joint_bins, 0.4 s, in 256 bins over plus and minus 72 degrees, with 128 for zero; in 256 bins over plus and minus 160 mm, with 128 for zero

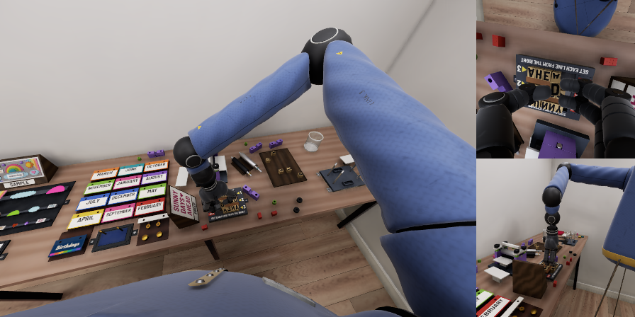R joints 100 -8 -114 121 -73 -2 98, 439 144 82, 7 -16 -98, -47 87 -17, 11, tips 0 -18 159, 15 16 160, -15 16 160. Torso joints 808. Base. Camera 134 14 755, 66 12 -74, 18 -98 0

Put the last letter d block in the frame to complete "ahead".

126 124 126 126 128 126 137 0 128 128 128 128 128 128 128 128 128 128 128 128 128
